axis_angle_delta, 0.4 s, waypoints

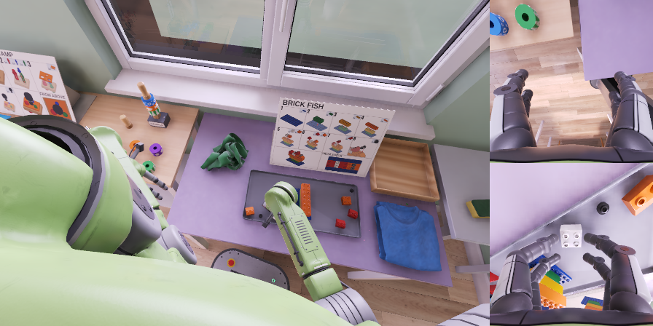R 365 -14 31, 16 -5 -98, 29 96 0, 37, tips 19 -26 146, 18 27 146, -18 27 146, -18 -27 147. L 234 445 197, 0 0 -100, 0 -100 0, 126, tips 18 74 147, 18 -74 147, -18 -74 147, -18 74 147. Base. Camera 91 24 895, 43 16 -89, 35 -94 0

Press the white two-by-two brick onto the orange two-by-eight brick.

right position: 0.0 0.0 -0.4; rotation: 0.55 -0.80 0.23 0.2; thumb: 0.0 0.1 0.0; index: 0.0 -0.1 0.0; middle: 0.0 -0.1 0.0; ring: 0.0 0.1 0.0
left position: 0.0 0.0 0.0
base: 0.0 0.0 0.0
